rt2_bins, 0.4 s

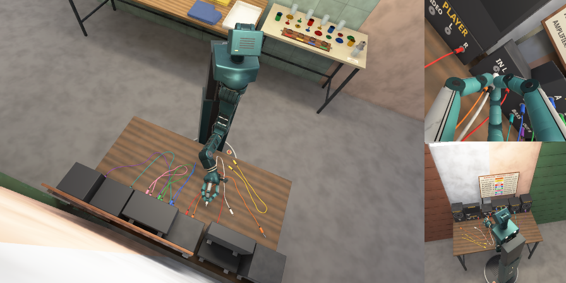R 524 -107 151, 93 -25 -26, -15 -92 35, 4, tips 0 -12 151, 5 3 148, -11 7 152. Base. Camera 807 -231 1374, -46 12 -88, 6 99 11

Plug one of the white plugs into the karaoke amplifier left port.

0 165 106 100 113 161 103 234 128 128 128 128 128 128 128 128 128 128 128 128
